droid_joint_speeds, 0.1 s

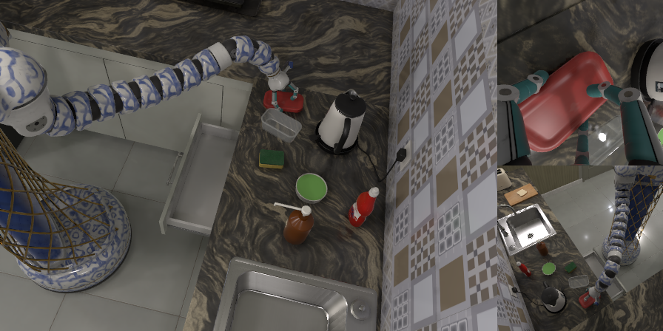R joints -12 26 6 7 -19 -27 103, 1047 -286 923, 37 -37 -85, -31 -91 26, 77, tips 0 -59 146, 17 10 141, -49 36 146. Torso joints 524. Camera 174 -1107 2254, 35 40 -85, 84 -54 9

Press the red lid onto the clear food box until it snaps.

[0.00, 0.00, 0.00, 0.00, 0.00, 0.00, 0.00, 0.57, 0.000, 0.000, 0.000, 0.000, 0.000, 0.000, 0.000, 0.000, 0.000, 0.000]
